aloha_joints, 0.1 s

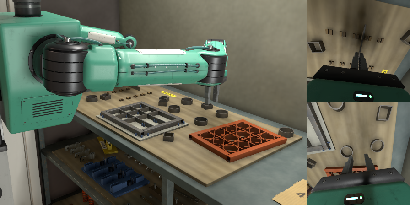R joints 85 10 -89 58 -94 88 -49, 730 -31 961, -1 0 -100, 99 13 -1, 36. L joints 87 61 -99 85 -91 78 120, 625 467 922, 0 0 -100, 99 11 0, 4. Torso joints 659. Base. Camera -190 -1064 1422, 50 80 -33, 85 -53 1
[1.527, 1.070, -1.728, 1.480, -1.582, 1.369, 2.092, 0.03, 1.489, 0.167, -1.545, 1.014, -1.643, 1.538, -0.855, 0.33, 0.659, 0.000, 0.000, 0.000]

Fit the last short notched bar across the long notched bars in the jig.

[1.540, 1.073, -1.721, 1.486, -1.578, 1.388, 2.094, 0.00, 1.489, 0.167, -1.545, 1.013, -1.643, 1.538, -0.855, 0.33, 0.659, 0.000, 0.000, 0.000]
